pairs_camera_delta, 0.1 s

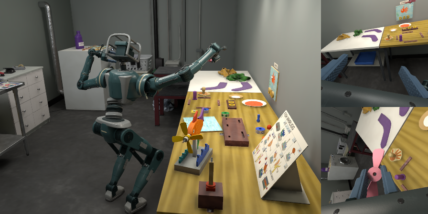R 389 -365 2163, 3 21 98, 59 79 -18, 27. L -392 -433 2477, 96 20 19, -1 70 -71, 110. Base. Camera 709, -3 -95 -32

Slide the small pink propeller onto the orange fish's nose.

R: position x=+0 y=+0 z=-1 rotation rx=+0.1 ry=+0.0 rz=+0.0 grip=-27 | L: position x=+0 y=+0 z=-1 | base forward=-6 left=-9 turn_left=-1.2
